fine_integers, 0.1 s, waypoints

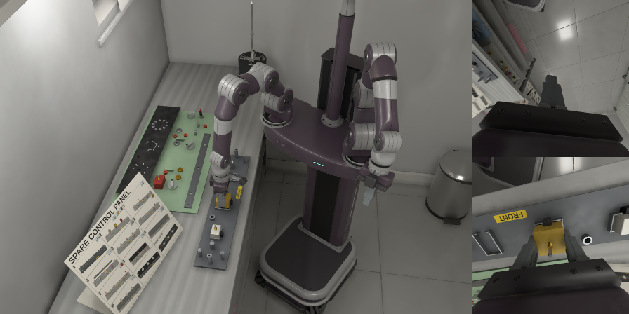R 392 -205 875, -1 -1 -100, 88 48 -1, 51. L 289 331 1143, 21 0 -98, 0 100 0, 0. Base. Camera 1307 664 2309, -55 -47 -69, -63 78 -3
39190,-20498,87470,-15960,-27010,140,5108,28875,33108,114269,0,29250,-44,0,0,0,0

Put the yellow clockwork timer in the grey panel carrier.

39282,-20426,87265,-15962,-26996,117,4125,28866,33062,114280,-12,29195,-60,0,-1,2,-1
